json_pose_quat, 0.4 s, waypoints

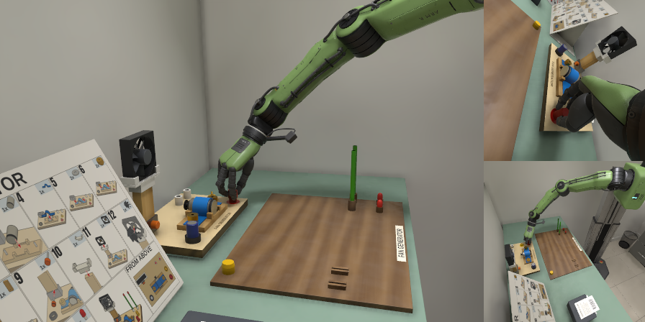R 170 -740 52, -3 -26 -97, 99 -12 0, 13, tips 15 31 124, 28 56 125, 5 61 125, -10 41 61. Base. Camera 1007 -65 428, -76 -59 -27, -60 80 -3
{"arm": {"position": [0.170, -0.740, 0.052], "rotation": [0.087, 0.743, 0.656, -0.096], "gripper": 0.013, "thumb": [0.015, 0.031, 0.124], "index": [0.028, 0.056, 0.125], "middle": [0.005, 0.061, 0.125], "ring": [-0.010, 0.041, 0.061]}, "base": [0.000, 0.000, 0.000]}

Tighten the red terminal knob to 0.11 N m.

{"arm": {"position": [0.171, -0.741, 0.052], "rotation": [0.059, 0.798, 0.595, -0.078], "gripper": 0.000, "thumb": [0.022, 0.079, 0.094], "index": [0.018, 0.032, 0.113], "middle": [0.004, 0.037, 0.110], "ring": [-0.010, 0.041, 0.058]}}
